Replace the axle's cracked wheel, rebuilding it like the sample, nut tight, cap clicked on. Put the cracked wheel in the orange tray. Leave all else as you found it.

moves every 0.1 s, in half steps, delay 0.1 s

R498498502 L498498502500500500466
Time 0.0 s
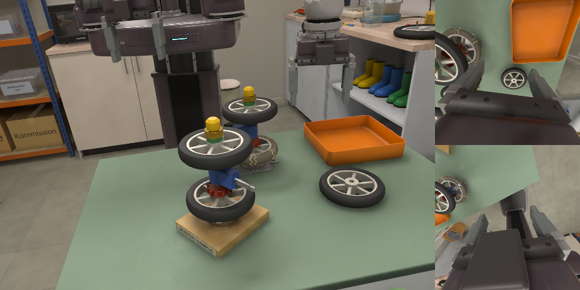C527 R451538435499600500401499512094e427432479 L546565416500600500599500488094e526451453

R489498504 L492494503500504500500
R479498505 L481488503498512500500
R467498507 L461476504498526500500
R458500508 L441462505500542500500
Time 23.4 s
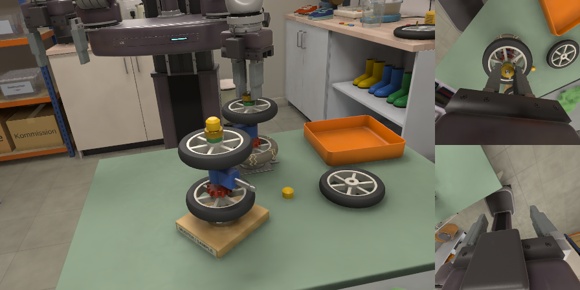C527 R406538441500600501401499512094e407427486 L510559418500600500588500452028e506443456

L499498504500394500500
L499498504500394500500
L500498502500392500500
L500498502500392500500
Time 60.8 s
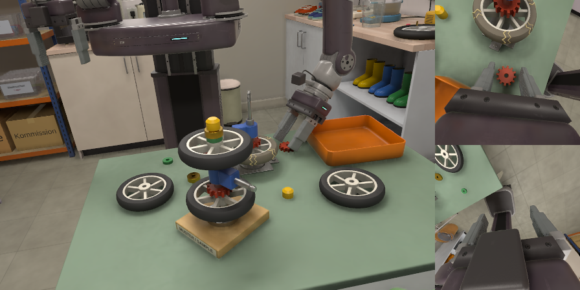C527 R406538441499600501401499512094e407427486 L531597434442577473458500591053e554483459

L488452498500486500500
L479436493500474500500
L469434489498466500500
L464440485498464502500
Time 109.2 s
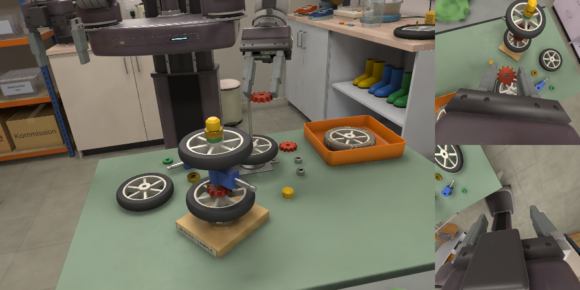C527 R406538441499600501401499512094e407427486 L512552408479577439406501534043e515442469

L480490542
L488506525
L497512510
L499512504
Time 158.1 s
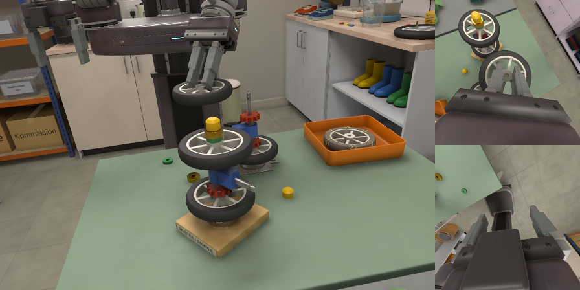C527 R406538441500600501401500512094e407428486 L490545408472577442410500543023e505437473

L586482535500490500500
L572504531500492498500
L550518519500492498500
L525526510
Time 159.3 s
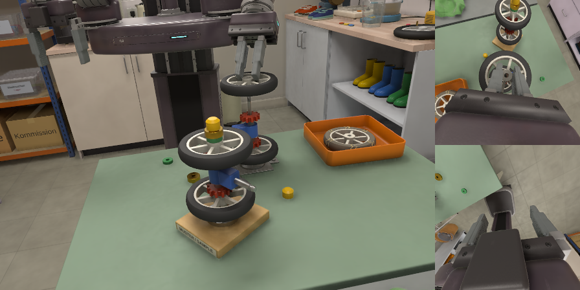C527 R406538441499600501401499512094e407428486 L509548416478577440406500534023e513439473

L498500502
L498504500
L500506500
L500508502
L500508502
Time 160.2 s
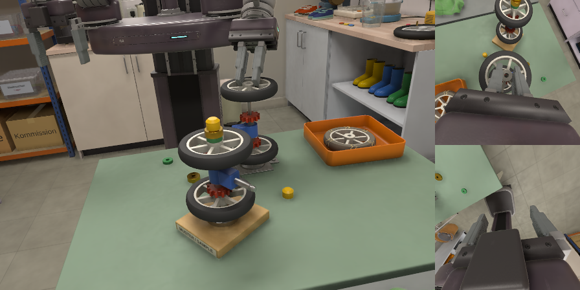C527 R406538441499600501401499512094e407428486 L509551416478577440406500534023e514441471

hold
L500518502
L500536502
L500526502
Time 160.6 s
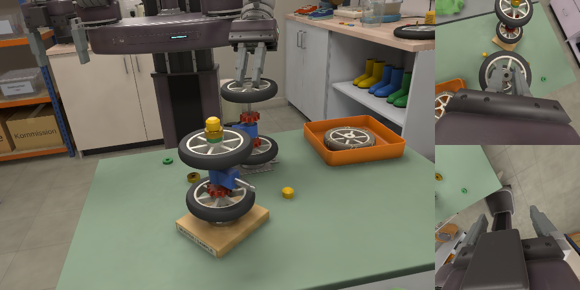C527 R406538442500600501401499512094e407428486 L509554416478577440406500534023e515444469

L500508502
hold
hold
L500508502
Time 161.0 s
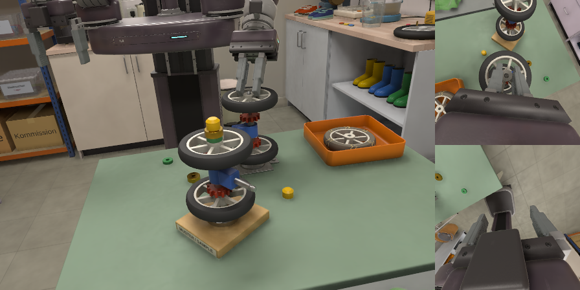C527 R406538441499600501401499512094e407428486 L509557416478577440406500534023e515445468

L500520502
L500524500
L500520502
L500514502
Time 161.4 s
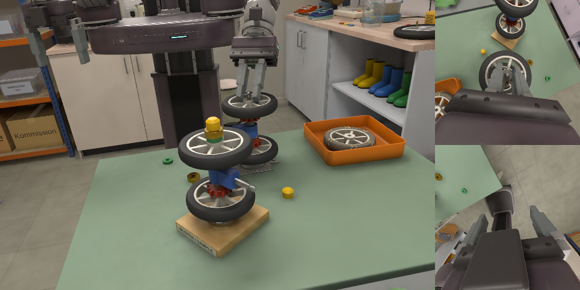C527 R406538441499600501401499512094e407428486 L509561416478577440406500534023e516450465

L500510502
hold
hold
hold
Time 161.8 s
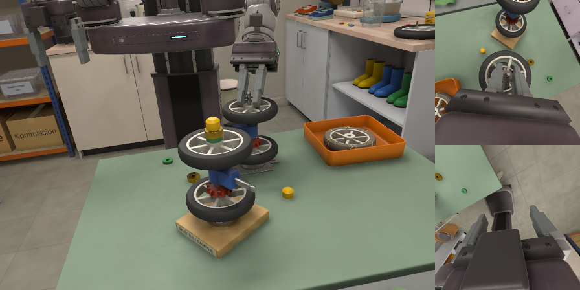C527 R406538442500600501401499512094e407428486 L509563416478576439406500534023e516451465

L500500502500500500519
L500498502
L500494502
L498490502
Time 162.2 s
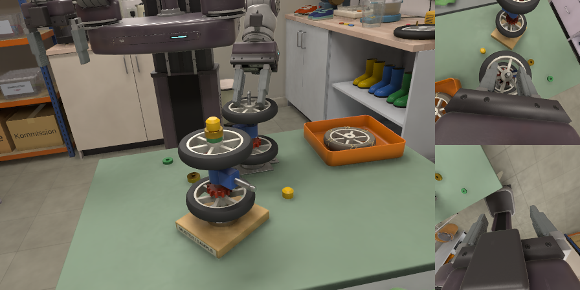C527 R406538441499600501401499512094e407428486 L509563416478576439406500534042e516450465

L498484502
L497472504
L493452505500506500500
L481438505500510500500
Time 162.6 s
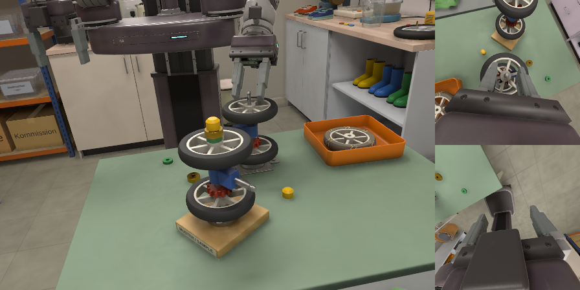C527 R406538441499600501401499512094e407428486 L508556416477576440407500536042e515445469

L458456510502512500500
L433484514500516500500
L416516518500520500500
L410538521500522502500
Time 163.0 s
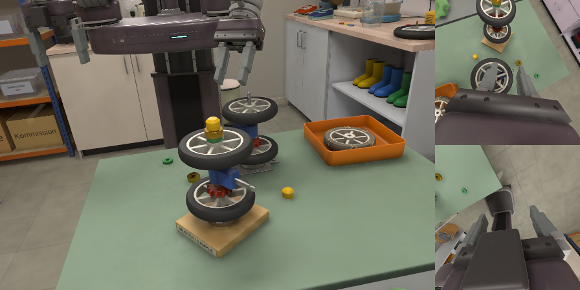C527 R406538442499600501401499512094e407428486 L495552419471577443411500546042e508442472

L410552521500522502500e467544463
Re500498498 L414558522500524502500e464550454
L418562520500524500500
L418566520500524500500
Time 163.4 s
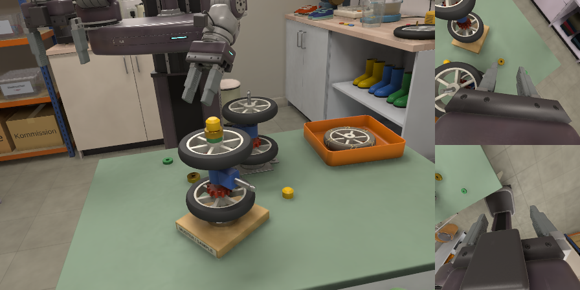C527 R406538442499600501401499512094e407427486 L477565422462577449420500560042e500452463

L422570521500524502500
L428572520500522502500
Re500502500 L437574519500520500500e458576480
Re498502500 L449572515500516500500e466574487
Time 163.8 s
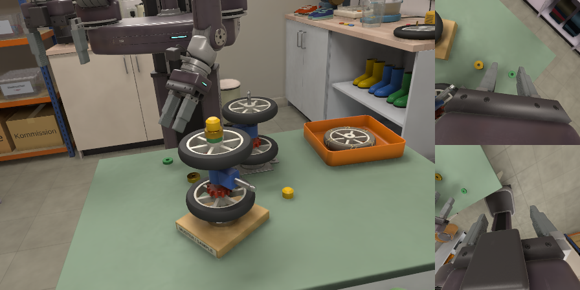C527 R406538441499600501401499512094e407427486 L461581426454577456431500573042e490467457

L470558510498512502500
L489540506498508502500
L497526504
L499516504
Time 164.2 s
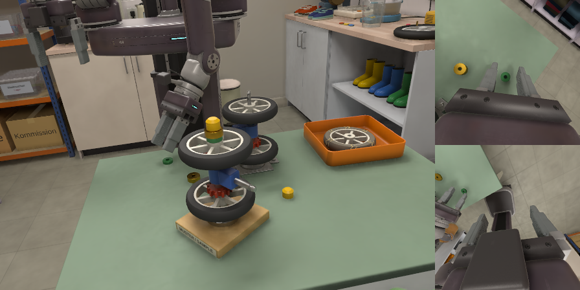C527 R406538441500600501401499512094e407427486 L457591427451576459436500577042e487477454

L499508504
hold
L502498502
hold
L502500502
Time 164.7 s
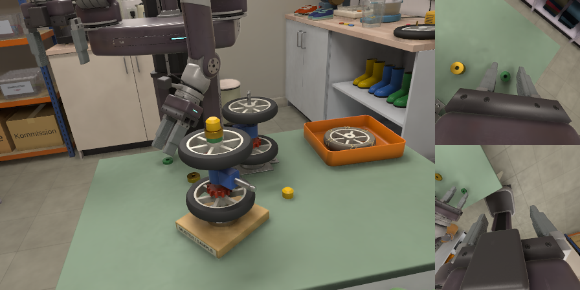C527 R406538441500600501401499512094e407427486 L457592427451576458436500577042e487478454

L500514502
L500526500
L500526500
L502518502
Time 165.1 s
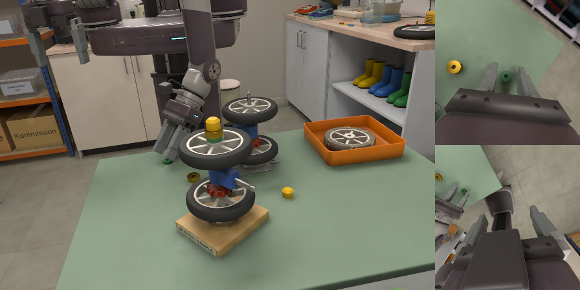C527 R406538441500600501401499512094e407427486 L457597427451576459436500577042e486483452

L502508502
hold
hold
hold
L500498502500500500468
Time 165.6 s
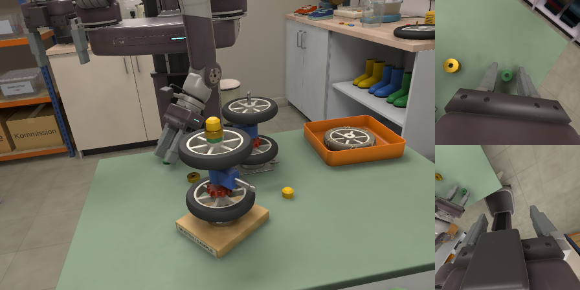C527 R406538441500600501401499512094e407427486 L457598427451576458436500577042e486484452

hold
hold
hold
L500492502
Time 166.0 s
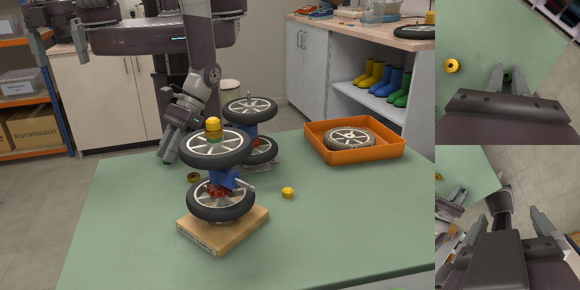C527 R406538441500600501401499512094e407427486 L457598427451576459436500577023e486484452

L500482502
L508460501500498500500
L521434497502492500500
L537422493500486500500
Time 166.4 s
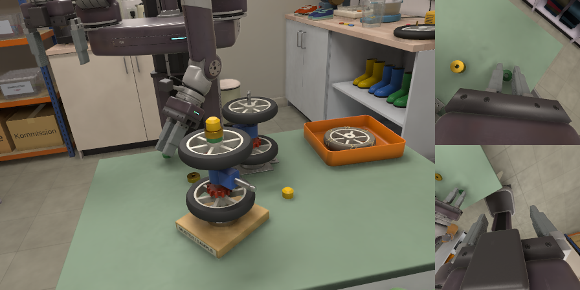C527 R406538441500600501401500512094e407427486 L460587427452577457433500574023e488476454

L552420489500482500500
L565422487500480500500
L571424484500478500500
L573430484500476498500
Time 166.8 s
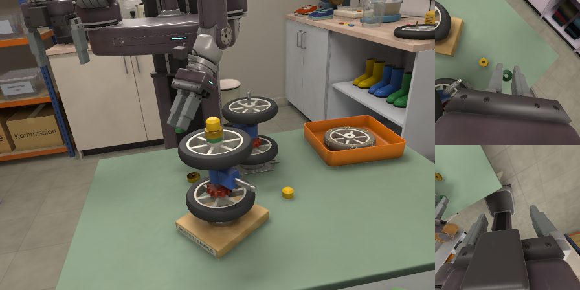C527 R406538441500600501401500512094e407428486 L472572424458576451424500565023e497459461

L577430483500476498500
L577432485500476500500
Re500502500 L579434483500476500500e535442525
Re500502502 L581438484500478498500e533446521
